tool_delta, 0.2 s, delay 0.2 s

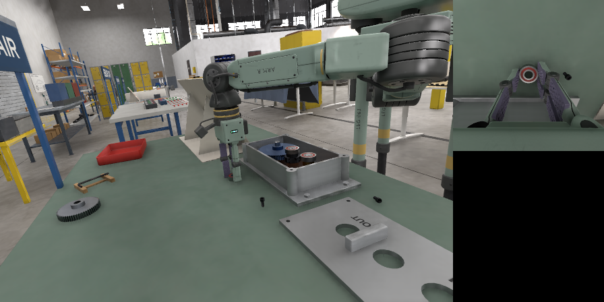R -13 260 619, 0 100 0, -33 0 94, 33. Base. Camera 1139, -4 30 95, 99 12 0

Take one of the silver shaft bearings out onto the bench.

R500500500500500500517 B500500500
